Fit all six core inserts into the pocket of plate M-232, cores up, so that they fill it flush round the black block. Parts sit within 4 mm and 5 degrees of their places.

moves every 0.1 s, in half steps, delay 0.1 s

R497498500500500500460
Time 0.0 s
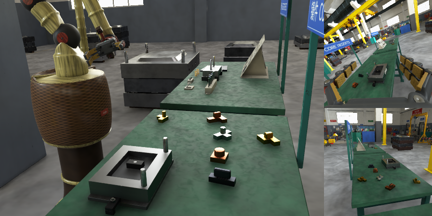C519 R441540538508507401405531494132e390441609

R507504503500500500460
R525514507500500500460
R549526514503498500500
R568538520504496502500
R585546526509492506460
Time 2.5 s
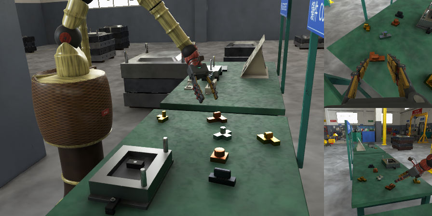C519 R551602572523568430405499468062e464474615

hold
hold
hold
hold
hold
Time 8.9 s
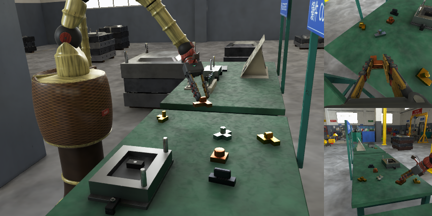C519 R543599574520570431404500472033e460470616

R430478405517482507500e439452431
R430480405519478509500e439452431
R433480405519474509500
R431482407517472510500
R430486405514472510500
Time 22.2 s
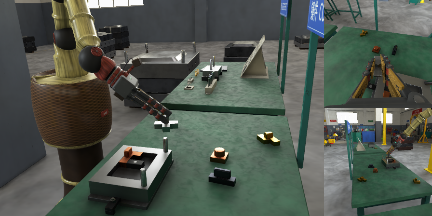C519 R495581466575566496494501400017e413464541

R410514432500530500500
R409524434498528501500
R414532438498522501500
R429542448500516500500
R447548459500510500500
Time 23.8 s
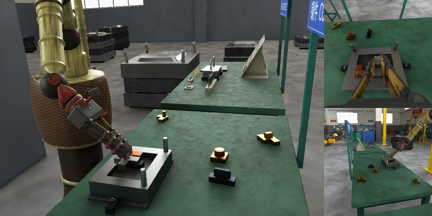C519 R467597443571567478469501405017e401475530

hold
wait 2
R497496502
R497500502
R498504501
R500506503
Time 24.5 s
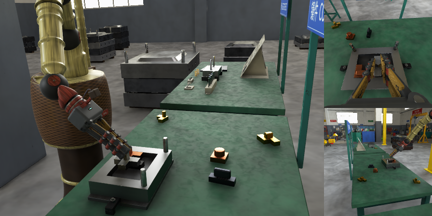C519 R467598443571567478469501405017e401476530

R500506503
R498504504
R498504504
R498504504
R496506505
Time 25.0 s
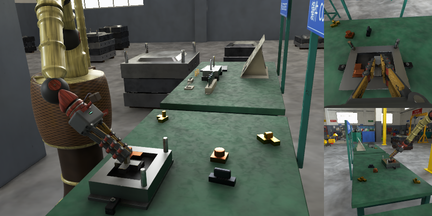C519 R467601443571567478469501405017e401478529

R497506507
R497506507
R497506507500500500510
hold
R496500505
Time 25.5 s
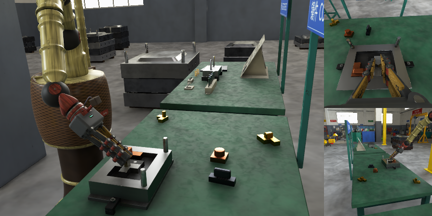C519 R467604443572566477469500405017e401480528

Re502514503
hold
R500498503
hold
hold
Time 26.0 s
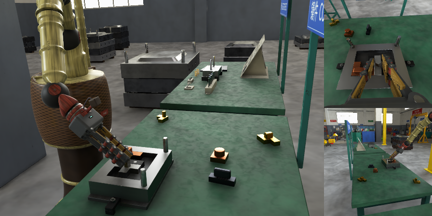C519 R466604443572566477469501405028e401481529

hold
hold
hold
R501494504
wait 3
R500478503
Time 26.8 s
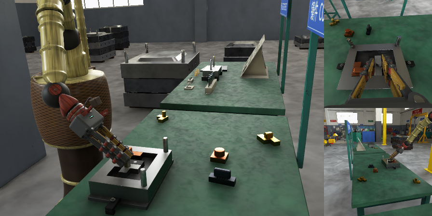C519 R467604444571566477469501405028e401481529

R502458503
R518438512
R539438527501502502534
R568448540500504503500
R586464549500504503500
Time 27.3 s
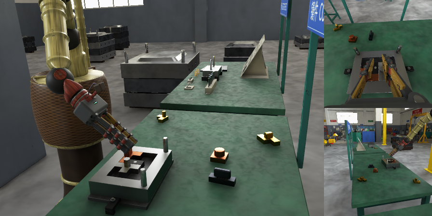C519 R472593447571567477468501405028e403473534

R597480554502504503500
R597488554502506503500
R597494554
R597500556500504503500
R597504554500506503500
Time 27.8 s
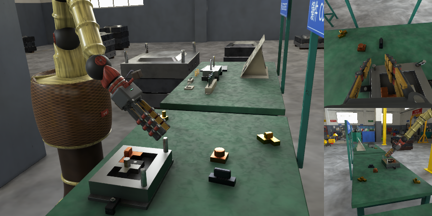C519 R498590460568569474464500407051e415467544

R597512554502506503500
R596520552502506503500
R594528546
R583532537498504501500
R566534527500502500500
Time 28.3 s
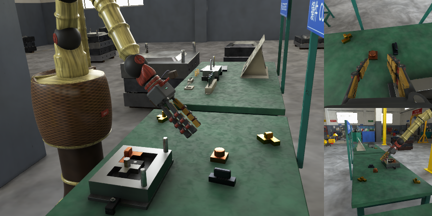C519 R523596473564572472460500409062e430471550

R545528515
R527520503
R510508500
hold
hold
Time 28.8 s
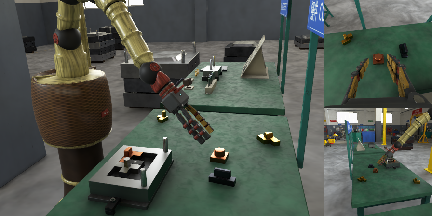C519 R532603475564572472459500409062e437478550

hold
R512510496500502500489
R525526490
R534540486
R536540485
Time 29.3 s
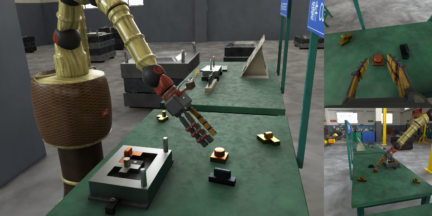C519 R536606474563572471458501409061e439481549

R531534488
R523522491497502500460
R514512495497502500460
R507506500500500500460
R503500500500500500460
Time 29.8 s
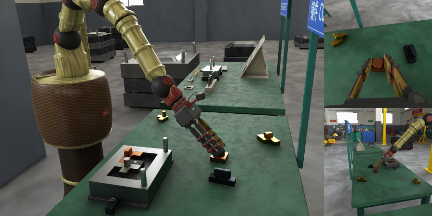C519 R542614470563572471458500409036e445491545

hold
hold
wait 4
R500498503
R500490503
R500482503
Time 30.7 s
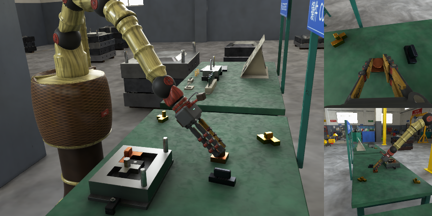C519 R543614470563572471458500409034e446491545

R500464503
R500446503
R498444504
R496454505
R497472502
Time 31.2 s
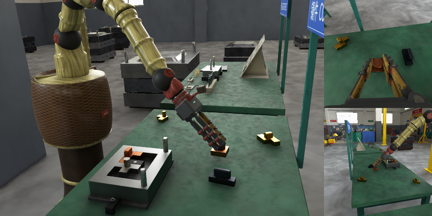C519 R543607470563572471458500409034e445484546

R498486501
hold
hold
R489478498
R475464493
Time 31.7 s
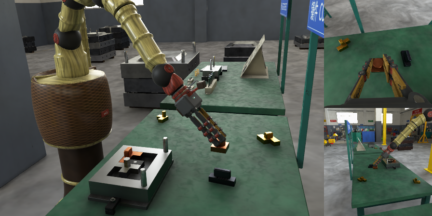C519 R543604470563572471458500409034e445482546

R453454479499498498500
R434456469
R415460457499496498500
R406464451500494500500
R400468449500494500500
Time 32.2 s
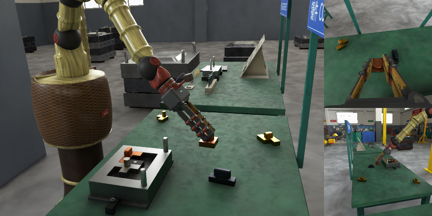C519 R530595463564571471459500409034e436474543

R400470449500494500500
R400472449500494500500
R400474449500494500500
R399476447497494500500
R399480447
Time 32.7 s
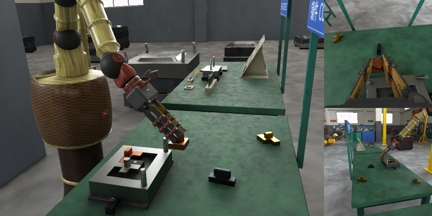C519 R505589449565572476464501407034e422469535

R399482447500496500500
R401488450500494500500
R412500455
R430514467
R459520480
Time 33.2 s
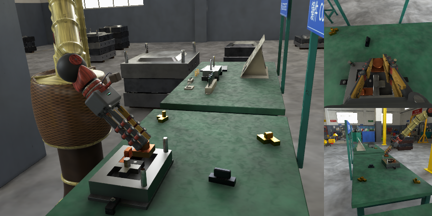C519 R479587434567571478469500405034e409470527

R483520493
R494512502
hold
hold
R497492502
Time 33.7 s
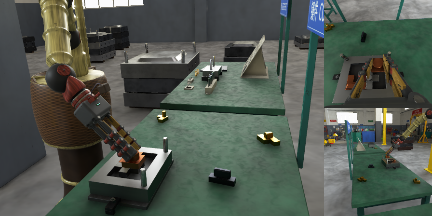C519 R474592431567571478468500405034e406474524

hold
hold
R500494503
hold
hold
hold
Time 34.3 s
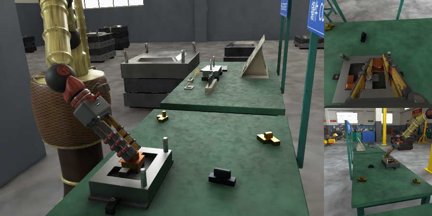C519 R474592431567571478468500405034e406474524

R498496504
R498500504
R498504504500498500500
R497504502
R497504502
R498504504499500498500
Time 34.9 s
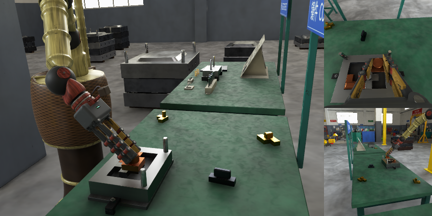C519 R474594431567572479469500405034e406475523

R498504504
R498504504
R498504504
R498506504
R498506504
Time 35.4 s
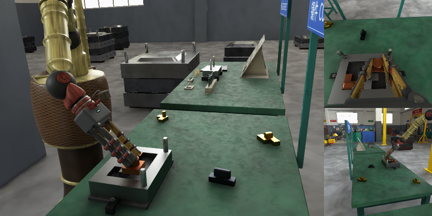C519 R474597431567571479469500405034e406477522

R498506504
R498504504
R500504503
R498502501
R497504502
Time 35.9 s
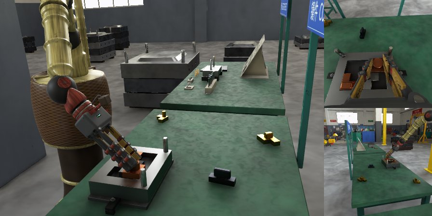C519 R474601431567571479469500405034e407479521

R498504501
R500506503
R501504502
R498504501
R498504501500500500510
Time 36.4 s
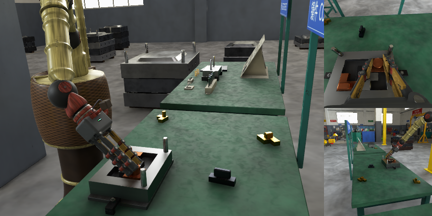C519 R474604431567571479469500405034e407482520

R498502501
hold
hold
hold
hold
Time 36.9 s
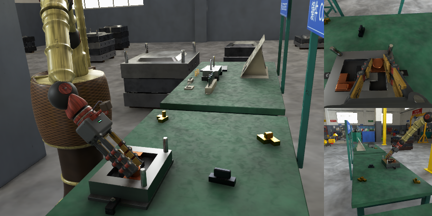C519 R474604431567571479469500405041e407483520

hold
hold
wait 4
R499496506
hold
hold
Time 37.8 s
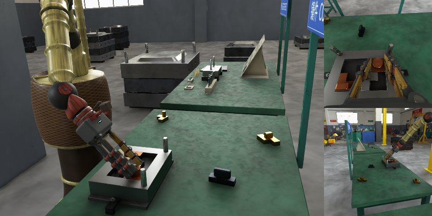C519 R474605431567571479469500405044e407483520

hold
R500476503
R502456503
R524442510499500498500
R552448517499502498518
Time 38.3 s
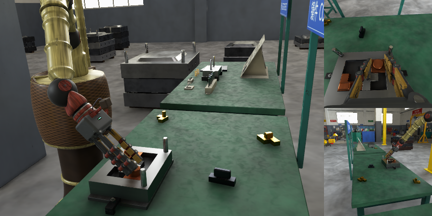C519 R474601431567571479469500405044e407480521

R585466523498506497500
R607486530498510494500
R614502532497512492500
R614502529497512492500
R611508529497512492500
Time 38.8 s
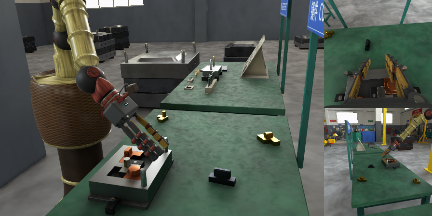C519 R496595437568568473463500407055e418477528

R610510527496510491500
R597518522497508492500
R581520514497506495500
R557520504498504497500
R533516498
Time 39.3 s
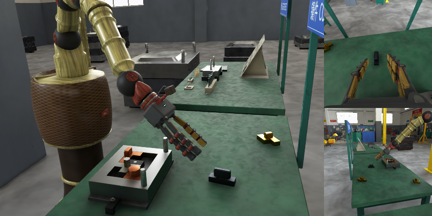C519 R523599442569564466456500410062e432485532

R513508498
hold
hold
hold
R510510497500500500466
